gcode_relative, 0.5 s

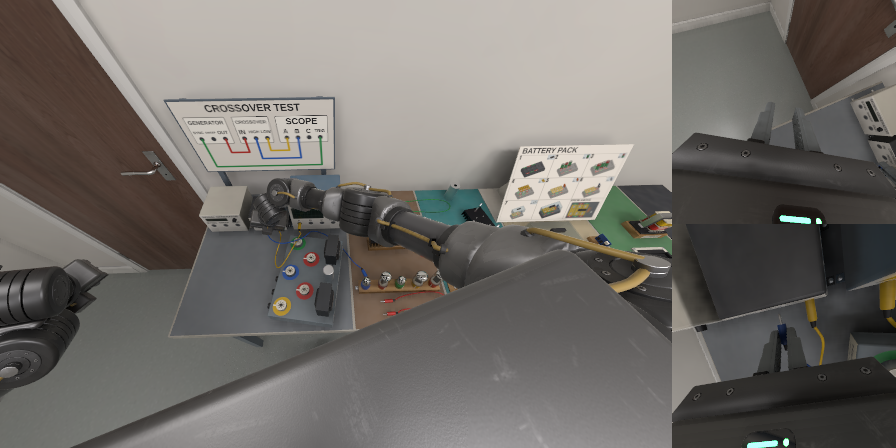R 638 55 923, 34 20 -92, -30 -90 -31, 10. L 452 427 1149, 47 38 -79, 62 -79 -1, 26. Base. Camera 118 -24 1620, 54 -20 -82, -34 -94 0

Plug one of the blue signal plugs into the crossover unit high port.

T1 G91 G1 X7.3 Y2.7 Z-14.0 A-0.5 B-1.2 C-0.2 S0.5
